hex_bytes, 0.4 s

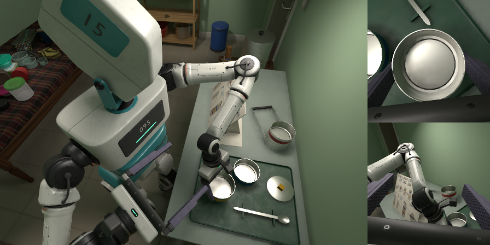R -12 458 205, 71 7 70, 64 35 -69, 128. L 133 814 283, 25 94 -23, -68 0 -73, 115. Base. Camera 1732, -2 79 61, 100 3 0

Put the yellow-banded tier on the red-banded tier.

80080080080080080000094C3ED6538507FA71C2E1800800800
